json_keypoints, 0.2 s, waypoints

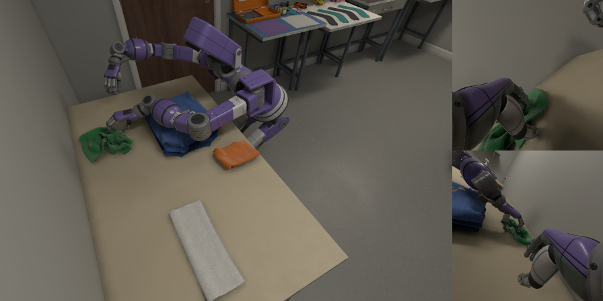R 651 -301 891, 17 26 -95, 55 78 31, 36, tips 15 22 124, 21 72 125, 4 73 125, -13 73 122. L 717 -66 830, 47 -9 -88, -87 16 -47, 47, tips 14 -16 125, 21 -77 126, 4 -77 126, -13 -78 122. Base. Camera 728 1020 1697, -34 -59 -73, -87 49 2
{"right": {"points": [630.4, -332.0, 1005.6, 635.9, -322.8, 882.8, 666.5, -279.4, 900.1], "thumb": [14.5, 21.7, 124.2], "index": [21.0, 72.4, 125.3], "middle": [3.8, 72.6, 125.2], "ring": [-12.8, 73.3, 121.8]}, "left": {"points": [660.7, -55.6, 935.7, 687.7, -60.8, 814.2, 745.5, -71.3, 845.8], "thumb": [14.4, -15.7, 124.5], "index": [21.3, -77.2, 125.7], "middle": [3.7, -77.5, 125.6], "ring": [-13.0, -77.9, 121.8]}, "base": [0.0, 0.0, 0.000]}

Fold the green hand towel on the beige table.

{"right": {"points": [630.3, -332.0, 1005.6, 635.7, -323.0, 882.9, 666.5, -279.4, 900.2], "thumb": [14.7, 22.0, 124.2], "index": [21.0, 72.3, 125.3], "middle": [3.8, 72.4, 125.1], "ring": [-12.8, 72.9, 121.8]}, "left": {"points": [660.6, -55.7, 935.6, 688.2, -61.1, 814.4, 744.8, -71.3, 845.4], "thumb": [14.5, -16.2, 124.5], "index": [21.3, -77.1, 125.7], "middle": [3.8, -77.2, 125.5], "ring": [-12.0, -76.9, 121.8]}, "base": [-0.1, -0.1, 0.000]}
